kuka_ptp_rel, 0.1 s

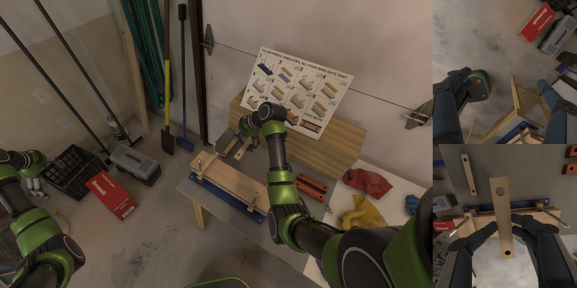R joints 8 20 92 31 -86 132, 626 -239 253, 0 0 -100, -71 -71 0, 19, tips 0 -19 144, 12 17 146, -12 17 146. L joints 36 29 78 31 -81 131, 600 529 251, 0 0 -100, 96 -26 0, 112, tips 0 65 145, 12 -64 147, -12 -64 147. Torso joints 779. Base. Camera 108 -12 977, 60 -11 -79, -18 -98 0

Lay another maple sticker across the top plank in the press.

R: PTP_REL {A1 -0.06, A2 -0.03, A3 0.08, A4 -0.05, A5 -0.01, A6 0.06}
R: GRIP(4.1)
L: PTP_REL {A1 0.05, A2 0.02, A3 -0.07, A4 0.05, A5 0.01, A6 -0.05}
L: GRIP(111.7)
SET_base({forward -27.1, left -10.1, turn_left 0.01})
